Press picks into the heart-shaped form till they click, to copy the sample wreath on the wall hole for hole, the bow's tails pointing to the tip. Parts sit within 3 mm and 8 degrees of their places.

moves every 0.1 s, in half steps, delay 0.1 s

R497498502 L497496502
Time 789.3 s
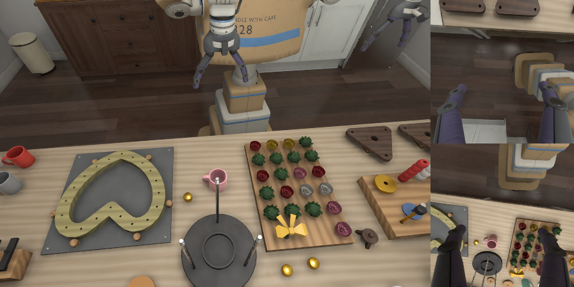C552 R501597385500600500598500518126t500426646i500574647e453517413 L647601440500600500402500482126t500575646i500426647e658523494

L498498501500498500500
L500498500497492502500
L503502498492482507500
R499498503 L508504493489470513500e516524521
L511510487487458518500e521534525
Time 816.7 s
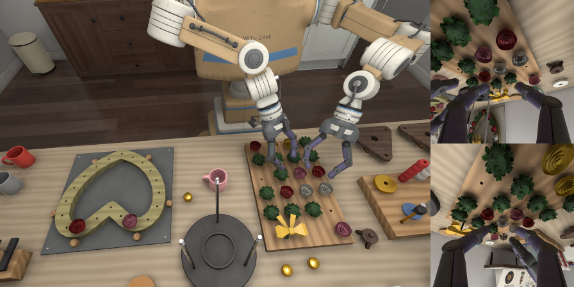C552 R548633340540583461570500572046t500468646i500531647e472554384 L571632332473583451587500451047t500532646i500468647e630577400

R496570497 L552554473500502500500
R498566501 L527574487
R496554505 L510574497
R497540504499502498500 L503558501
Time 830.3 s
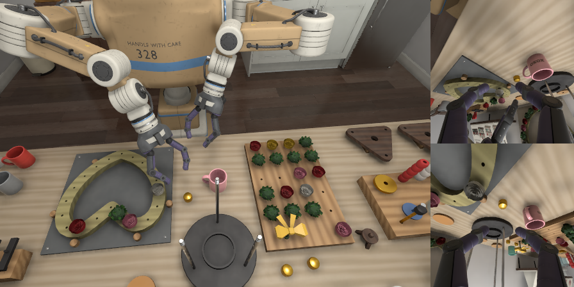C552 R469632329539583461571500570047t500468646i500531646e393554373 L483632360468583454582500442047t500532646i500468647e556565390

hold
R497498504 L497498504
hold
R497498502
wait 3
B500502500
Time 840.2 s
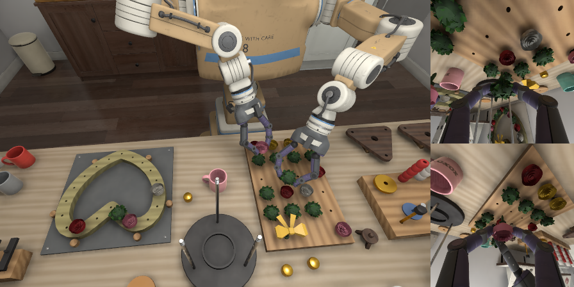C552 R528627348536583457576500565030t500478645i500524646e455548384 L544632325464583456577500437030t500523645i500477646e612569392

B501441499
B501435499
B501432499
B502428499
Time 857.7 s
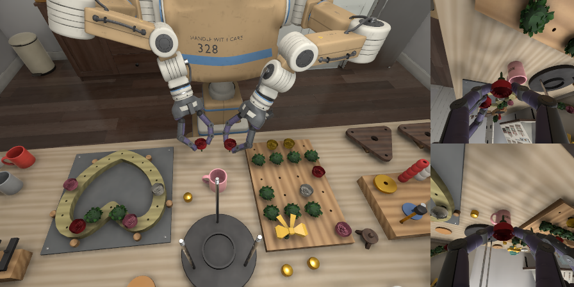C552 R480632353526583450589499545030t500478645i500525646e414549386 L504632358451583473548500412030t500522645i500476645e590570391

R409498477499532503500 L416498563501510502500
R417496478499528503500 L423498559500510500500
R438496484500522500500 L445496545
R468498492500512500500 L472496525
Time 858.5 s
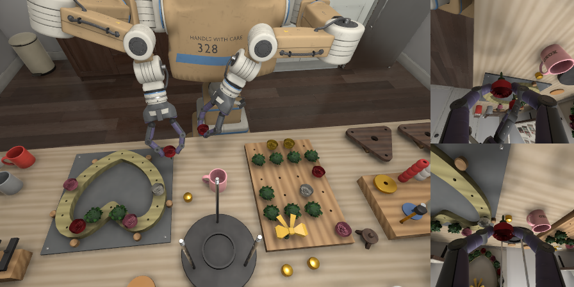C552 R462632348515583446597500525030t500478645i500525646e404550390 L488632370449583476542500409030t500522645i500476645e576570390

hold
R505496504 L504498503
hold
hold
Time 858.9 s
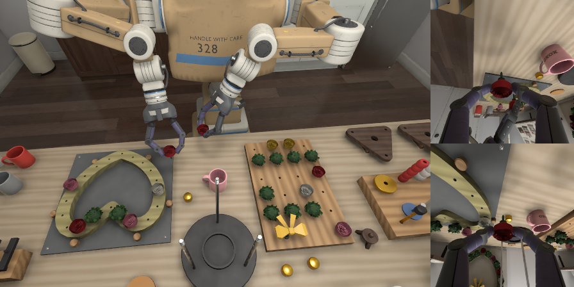C552 R462632348515583446597500525030t500478645i500525646e404550390 L488632370449583476542500409030t500522645i500476645e576570390

hold
hold
B500498500
B500489500
B500477501
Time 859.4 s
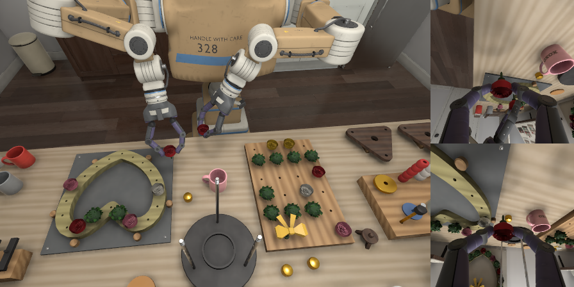C552 R462632348514583446597500525030t500478645i500525646e404550390 L487632370449583476542500409030t500522645i500476645e576570390

B500465501
B500454501
B500445501
B500437501
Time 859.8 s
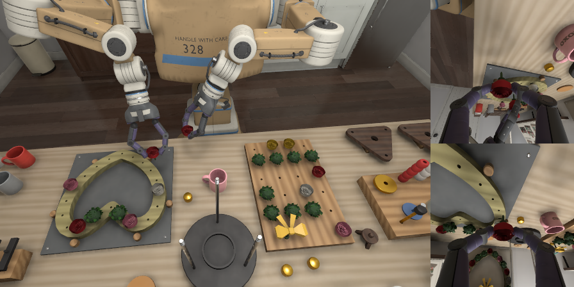C552 R446632347515583446597500526030t500478645i500525646e391550388 L472632368449583476542500409030t500522645i500476645e563570389

B500433501
B500431501
B500431501
B500436501
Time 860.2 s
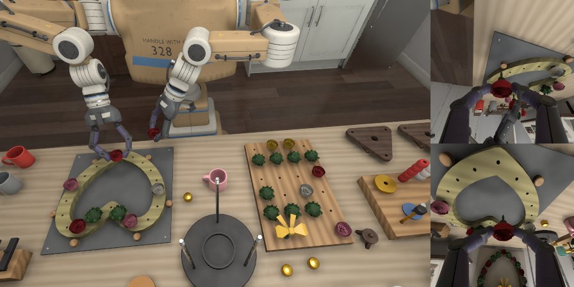C552 R415632344515583446597499526030t500478645i500525646e358550385 L441632365450583476543500410030t500522645i500476645e530570386

B500442501
B500450501
B500460501
B500471501
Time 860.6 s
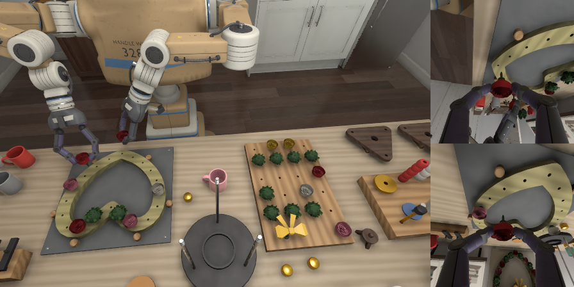C552 R396632342515583446596499526030t500478645i500525646e341550383 L422632363450583476543500410030t500522645i500476645e513570385

B500483500
hold
hold
hold
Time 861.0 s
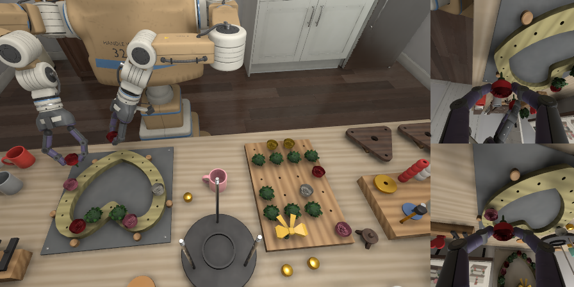C552 R391632341515583446596500526030t500478645i500525646e333550382 L416632363450583476543500410030t500522645i500476645e505570384

hold
hold
hold
hold
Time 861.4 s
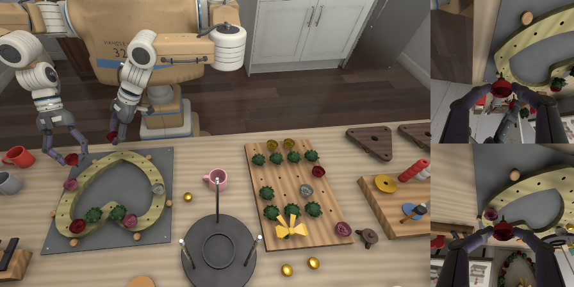C552 R391632341515583446596499526030t500478645i500525646e333550382 L416632363450583476543500410030t500522645i500476645e505570384

R500520500t500529487i500456476 L499520503
R499542498 L496542500
R498546497 L496550500
R500534500498500501500 L501538502
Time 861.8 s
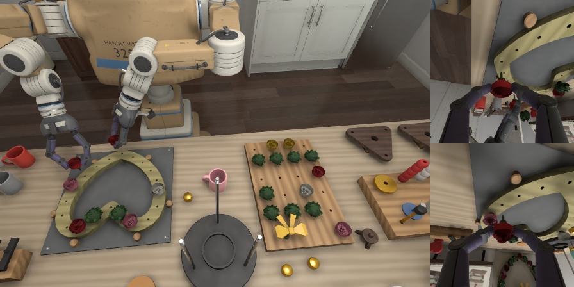C552 R390638341515583446596500526030t500478645i500525646e333554381 L416638363450583476543500410030t500522645i500476645e504573384

R502518503 L502520503
hold
R502498503
hold
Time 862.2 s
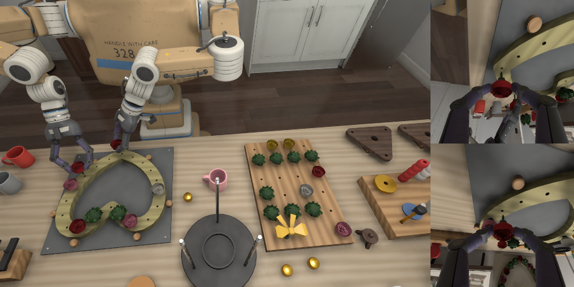C552 R390642341515583446596500526030t500478645i500525646e333557379 L416642363450583476543500410030t500522645i500476645e504577383

hold
hold
Rt500530486i500457477
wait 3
R499504503 L503506501
R498514501 L503514501
R498520501 L503518501
R501518502 L504518503
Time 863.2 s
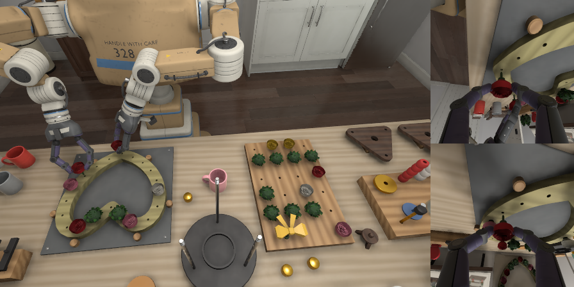C552 R390644341515583446596500526030t500478645i500525646e333559379 L416644362450583476543500410030t500522645i500476645e504578383

R502512503 L504512503
hold
hold
hold
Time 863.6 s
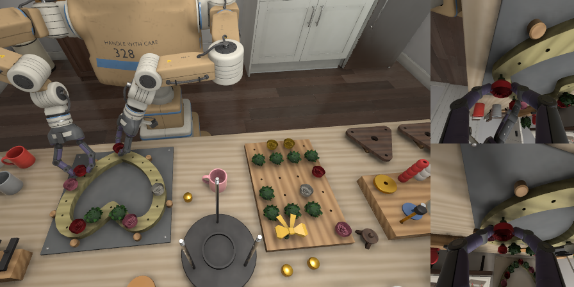C552 R390647340515583446596500526030t500478645i500525646e333561378 L416647362450583476543500410030t500522645i500476645e504580384

R502504503 L500506504
R500512504 L500514504
R500518504 L502518503
R502518503 L502518503
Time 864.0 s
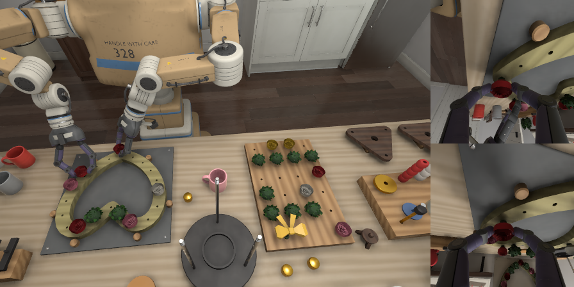C552 R390649341515583446596500526030t500478645i500525646e333562378 L416649363450583476543500410030t500522645i500476645e504581384

R502516503 L504516503
R502520503 L504522503
R502520503 L504522503
R500522504 L502522503
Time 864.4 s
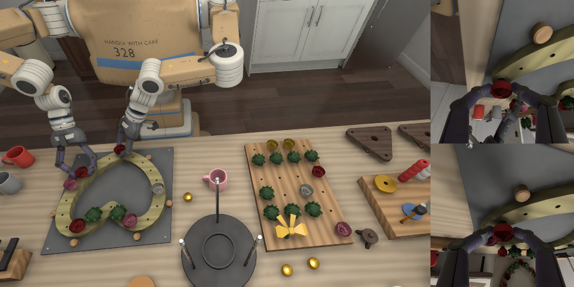C552 R390650340515582444597500526030t500478645i500524645e333564378 L416650363449582475543500410030t500522645i500476645e505583384

hold
hold
R500510504t500523490i500466486 L502512503t500477491i500534486
R500502504t500508497i500488497 L502504503t500492498i500513497
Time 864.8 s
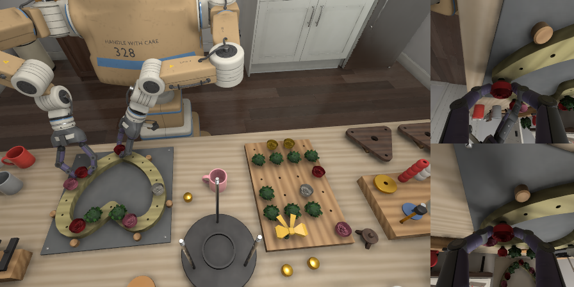C552 R390650340515582444597500526030t500478645i500524645e333565378 L416650363448582475543500410030t500522645i500476645e505583384

R500502504t500499500i500501500 L502502503t500501500i500499500
R500498504t500497500i500503500 L502498503t500503500i500498500
R500474504t500496500i500504500 L502476503t500505500i500496500
R503442505t500493501i500505501e501454511 L503448501498498501500t500507500i500495500
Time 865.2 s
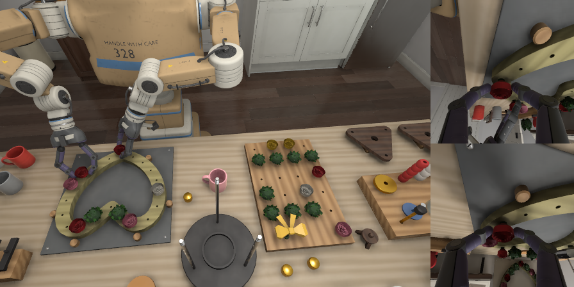C552 R390649340515583446596500526037t500474645i500528645e333563378 L416649363450583476543500410037t500526645i500472646e504581384

R502410503500504500500t500494501i500505501e507432517 L508424493498486501500t500506501i500495501
R503398498501508502500i500502501e513426520 L516418480500472500500i500498501
R508404470501512502500 L527436455500464500500
R514422439500514500500 L540462432500462500500
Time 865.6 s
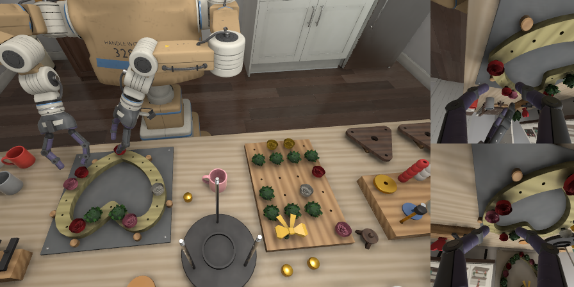C552 R390632340513583445597500523047t500469646i500532646e333552381 L418635359453582469554500416047t500531646i500468646e504574384

R521454410500514500500 L549484420500462500500
R523478398500514500500 L550492417500462500500
R522494400500514500500 L547498421500464500500
R519496411500512500500e558514477 L543498430500468500500
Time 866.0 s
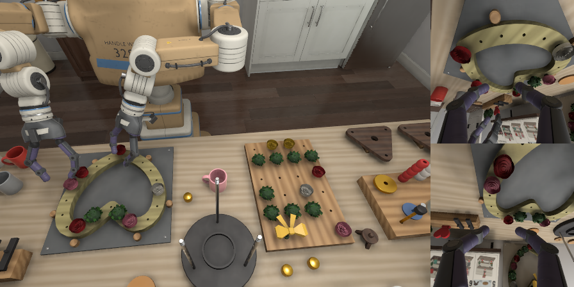C552 R394624321507583445599500513046t500469646i500531646e341548380 L428632342462583458575500434046t500532646i500469647e506570384

R511496446e541506487 L528498459498480501500
L511496487497492499500
hold
hold
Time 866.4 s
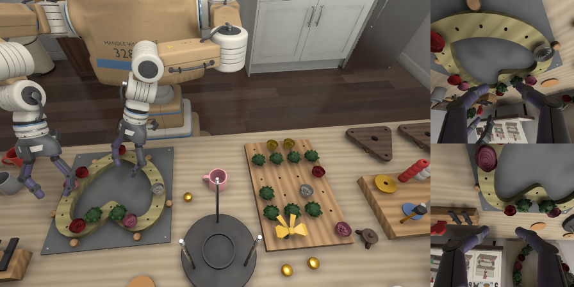C552 R396624311505584445600500509046t500468646i500531646e348549377 L432632334468583454582500443046t500532646i500469647e505570384

hold
hold
R501500502
L499498503
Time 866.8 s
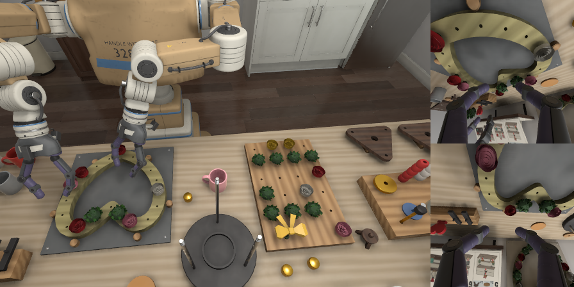C552 R395624311505583445600500509046t500468646i500531646e348550377 L432632334468583454582500443046t500532646i500469647e505570384

hold
R501498502
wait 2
B500501500
B500506500
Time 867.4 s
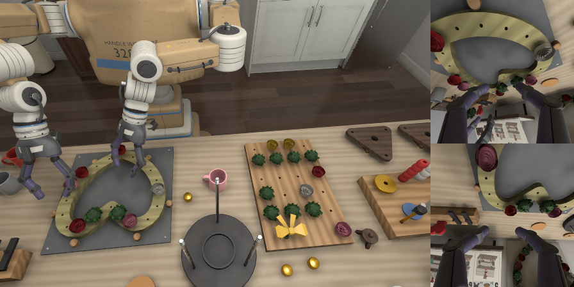C552 R395625311505583445600500509046t500468646i500531646e348550377 L432632334468583454582500443046t500532646i500469647e505570384

B501514500
B501522500
B501528500
B501535500
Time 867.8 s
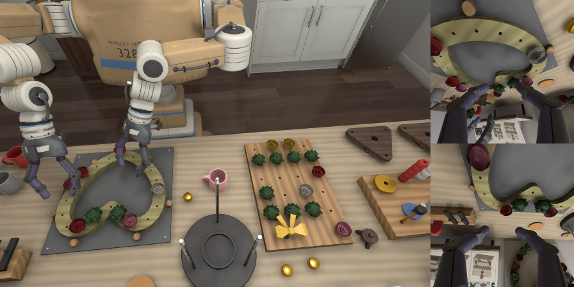C552 R400625311505583445600500509046t500468646i500531646e354550377 L437632334468583454582500443046t500532646i500469647e510570384

B502543499
B502549499
L504498503 B502555500
B502559500
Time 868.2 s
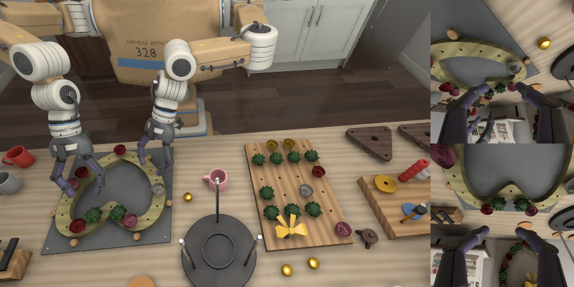C552 R420625312505583445600500509046t500468646i500531646e376550378 L457632335468583454582500443046t500532646i500469647e533570385

B503564500
B503568500
B503573500
B503573500
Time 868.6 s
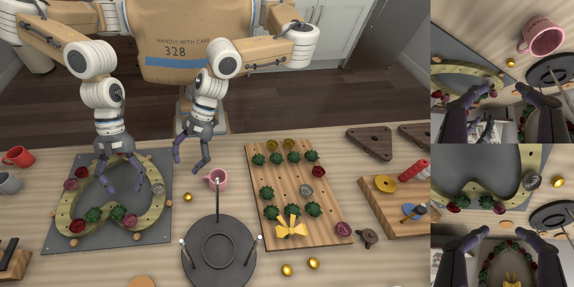C552 R443625314505583445600500509046t500468646i500531646e396550380 L480633337468583454582500443046t500532646i500469647e553570386

B503576499
B503577499
B503578500
B503576500
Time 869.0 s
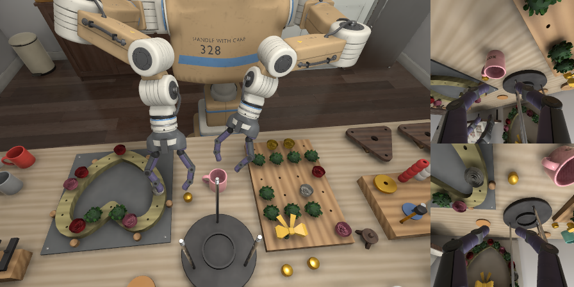C552 R477625316505583445600500509046t500468646i500531646e435550382 L514633339468583454582500443046t500532646i500469647e592570388

B503573500
B503572500
B503570500
B502564500
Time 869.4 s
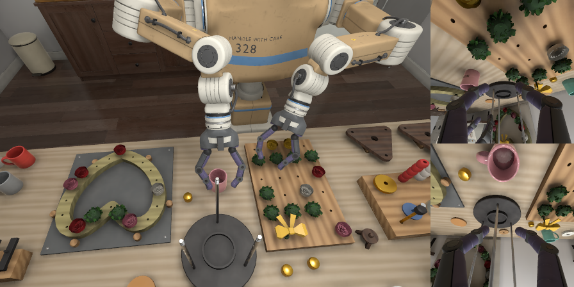C552 R508625317505583445600500509046t500468646i500531646e465550383 L545633340468583454582500443046t500532646i500469647e621570390

B502559499
B502555499
B502549500
B502544500
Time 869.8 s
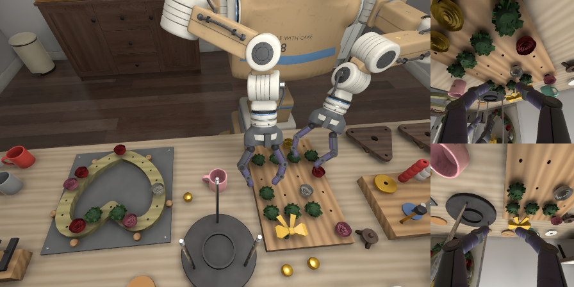C552 R532625319505583445600500509046t500468646i500531646e488550385 L569632342468583454582500443046t500532646i500469647e644570391

B502537500
B501530500
B501522500
B500515500
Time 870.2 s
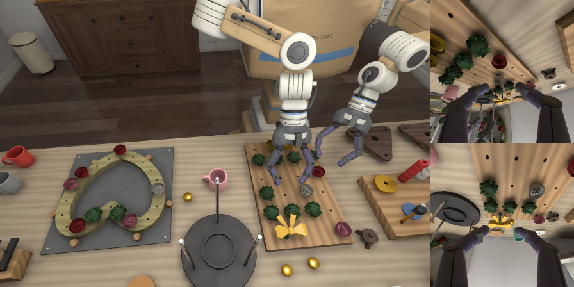C552 R546625319505583445600500509046t500468646i500531646e498550385 L582633342467583454582500443046t500532646i500469647e655570392

hold
hold
hold
hold
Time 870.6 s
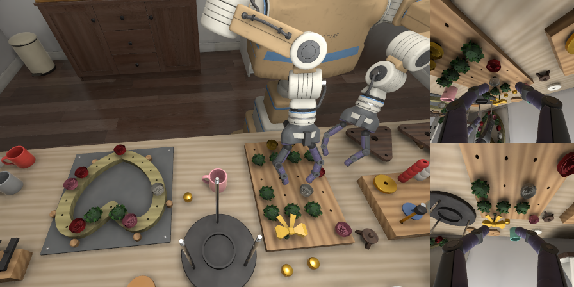C552 R549625320505583445600500509046t500468646i500531646e502550386 L586632343468583454582500443046t500532646i500469647e659570392

hold
R500500491t500496500i500504500 L495498503
R497504479t500484500i500516500 L485500502
R494508469t500479500i500521500 L479504500
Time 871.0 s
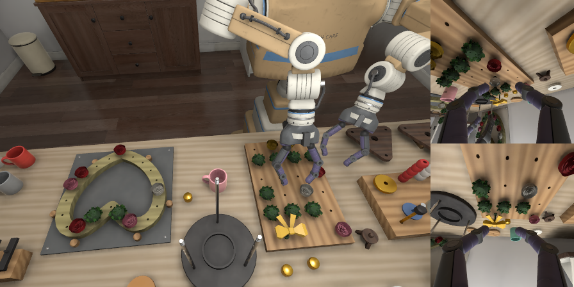C552 R549625319505583445600500509047t500468646i500532646e502550386 L585633343468583454582500443046t500532646i500469647e658570392

R495508466 L481506499
R497508465 L482512501
R494508464 L487516501
R495508462t500499500 L489522501
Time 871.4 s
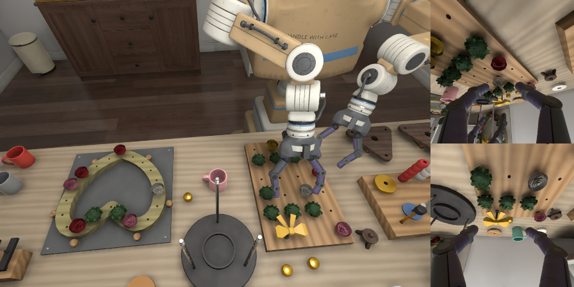C552 R547627312505584445600500509087t500448646i500551646e505553384 L581635342468583454582500443046t500532646i500469647e654571392

R495508462 L494524501
R495510462 L497526502
R495510462 L499526503
R495510462 L499522503
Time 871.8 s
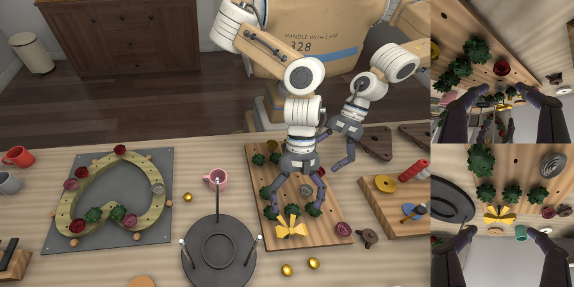C552 R546630302505584445600500509089t500447646i500552646e510558382 L579641342468583454582500443046t500532646i500469647e652576392

R494512464 L502522503500498500500
R497520474 L502520503
R498524485 L502518503
R500528496 L502516503
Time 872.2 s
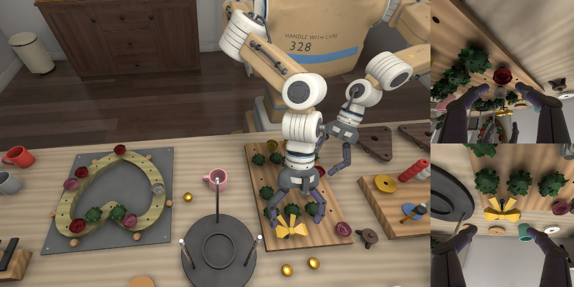C552 R545633295505584445600500509089t500447646i500552646e514562380 L579645342468583454582500443046t500532646i500469647e651578392

R499528503 L502516503
R500524504 L501512502
R502522503 L501512502
R502518503498500501500 L502510503
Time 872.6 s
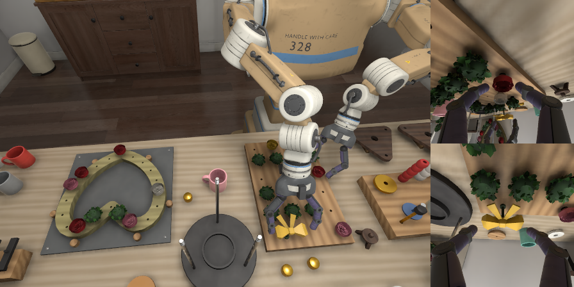C552 R545640294505583445600500509089t500447646i500552646e515567379 L578649342468583454582500443046t500532646i500469647e651581392

R500512504 L504508503
R500506504
hold
hold
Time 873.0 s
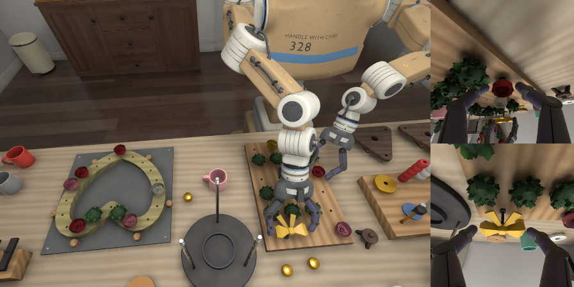C552 R545643294504583444600500509089t500447646i500552646e515568379 L579651342468583454582500443046t500532646i500469647e651582392

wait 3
R501494506 L502496503
hold
L504496503
hold
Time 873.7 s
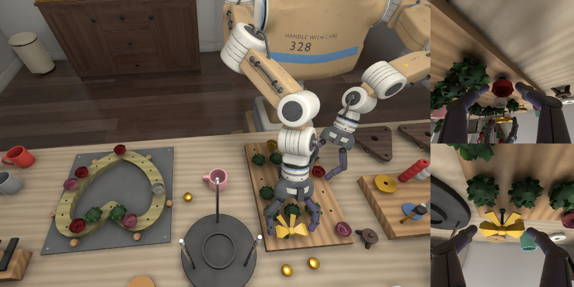C552 R545643294505583444600500509089t500447646i500552646e515568379 L579651342468583454582500443046t500532646i500469647e651582392

L502496503
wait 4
R502496503t500506500i500494500 L499498503t500495500i500505500
R502498503499502498500
R502498503 L499500503t500495500i500505500
